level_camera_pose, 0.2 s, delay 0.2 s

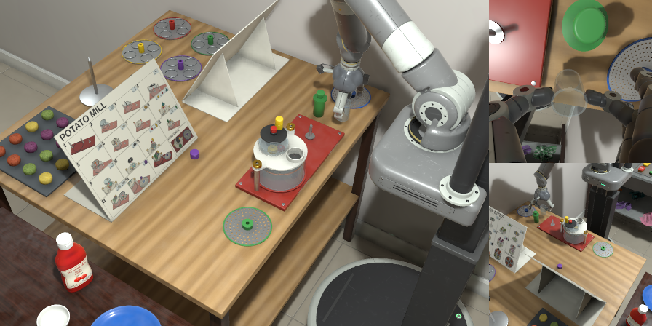R 328 1304 1513, 1 100 3, 38 -4 92, 40, tips 0 -35 157, 30 95 176, 0 29 160, -30 95 176. Camera 1373, 0 72 69, 100 0 0
R582826628501600503538496592040t500500500i500500500m500500500r500500500

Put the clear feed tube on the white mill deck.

R571816611501600504538496592025t500505498i500499500m500492497r500499500
